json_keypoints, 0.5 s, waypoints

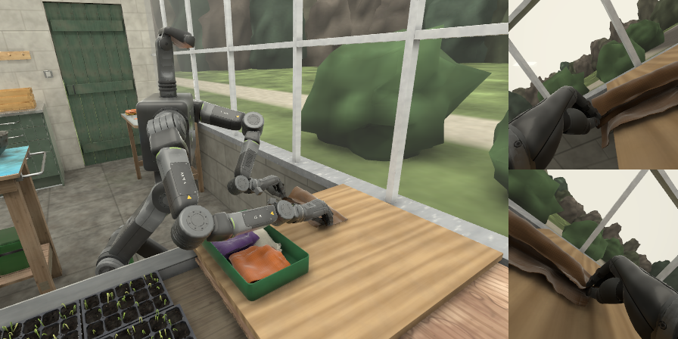R 541 -242 797, 54 22 -81, 75 31 58, 0, tips 15 40 126, 21 53 126, 4 50 127, -12 47 121, -28 49 110. L 435 -8 798, 58 17 -80, -69 -42 -59, 0, tips 14 -43 124, 22 -50 126, 4 -50 126, -13 -47 121, -28 -49 109. Base. Camera 203 -1178 1379, 9 93 -36, 99 -11 -4
{"right": {"points": [475.8, -269.0, 894.2, 533.1, -245.0, 791.0, 548.1, -238.9, 802.7], "thumb": [14.9, 39.9, 125.7], "index": [21.0, 53.4, 125.9], "middle": [3.9, 49.9, 126.8], "ring": [-12.1, 47.2, 121.1], "little": [-27.9, 49.2, 109.6]}, "left": {"points": [364.8, -28.3, 893.4, 427.8, -12.1, 792.0, 441.5, -3.7, 803.9], "thumb": [14.1, -43.2, 124.5], "index": [21.7, -50.2, 125.6], "middle": [3.6, -49.5, 126.2], "ring": [-12.6, -47.2, 121.4], "little": [-28.0, -49.2, 109.2]}, "base": [0.0, 0.0, 0.000]}

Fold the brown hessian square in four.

{"right": {"points": [475.4, -269.1, 903.1, 532.6, -245.2, 799.9, 547.6, -239.1, 811.6], "thumb": [15.9, 54.9, 120.9], "index": [20.3, 45.8, 123.1], "middle": [4.5, 43.3, 123.5], "ring": [-12.1, 47.1, 121.2], "little": [-27.8, 49.2, 109.6]}, "left": {"points": [364.3, -29.0, 902.6, 427.2, -12.8, 801.2, 441.0, -4.4, 813.0], "thumb": [15.7, -53.8, 120.8], "index": [20.5, -43.1, 123.4], "middle": [4.2, -46.5, 124.3], "ring": [-12.6, -47.1, 121.4]}}
